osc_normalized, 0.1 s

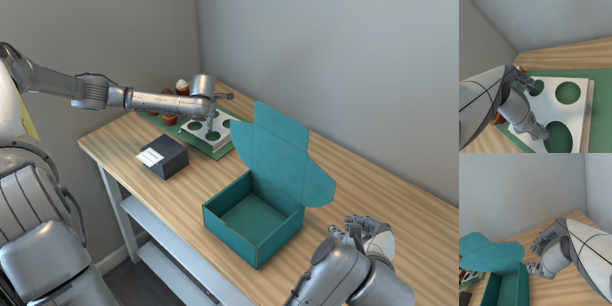R 574 -388 311, 4 85 -52, 98 -13 -14, 22, tips 15 32 134, 25 69 135, 6 70 135, -11 70 131. L 692 347 66, 0 0 -100, -49 -87 1, 92, tips 10 3 134, 25 -105 136, 7 -105 135, -10 -43 71. Base. Camera 137 -692 966, 38 63 -67, 84 -54 -3

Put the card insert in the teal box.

[0.000, 0.000, 0.000, 0.000, 0.000, 0.000, 0.58, 0.000, 0.000, 0.000, 0.000, 0.000, 0.000, 0.000, 0.000, 0.000, 0.000, 0.000, 0.000, 0.002, -0.001, -0.048, 0.000, 0.000, 0.000, -0.78, 0.000, 0.000, 0.000, 0.000, 0.000, 0.000, 0.000, 0.000, 0.000, 0.000, 0.000, 0.000, 0.000, 0.000, 0.000]
